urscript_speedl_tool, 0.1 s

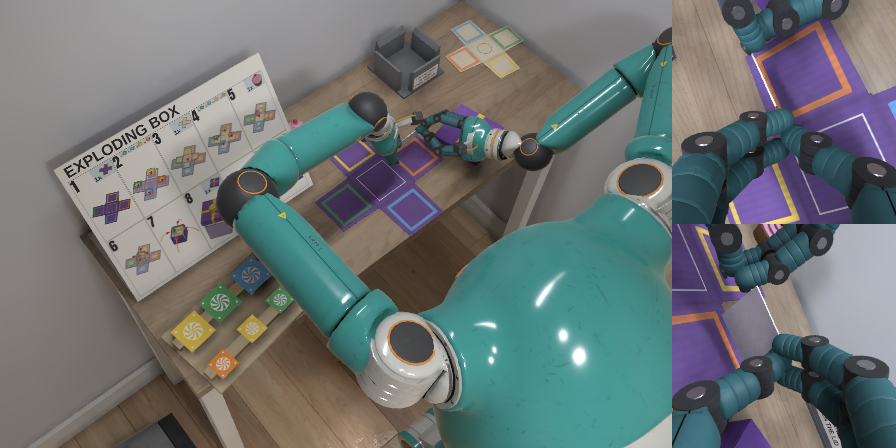R 180 1172 949, -82 31 49, 0 -85 53, 0, tips 0 -4 144, 12 1 144, -12 0 144. L 112 1177 910, 26 89 38, 21 33 -92, 0, tips 0 7 145, 12 -2 146, -12 -3 146. Base. Camera 2021, 0 85 52, 100 0 0

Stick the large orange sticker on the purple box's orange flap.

speedl(in_tool([-0.011, -0.036, -0.005, -0.14, 0.04, -0.07]), a=5) # right
rq_move(255) # right
set_thumb([0.000, 0.000, 0.000]) # right
set_index([0.000, 0.000, 0.000]) # right
set_middle([0.000, 0.000, 0.000]) # right
speedl(in_tool([0.000, 0.000, 0.000, 0.00, 0.00, 0.00]), a=5) # left
rq_move(255) # left
set_thumb([0.000, 0.000, 0.000]) # left
set_index([0.000, 0.000, 0.000]) # left
set_middle([0.000, 0.000, 0.000]) # left
set_base([0.000, 0.000, 0.00])
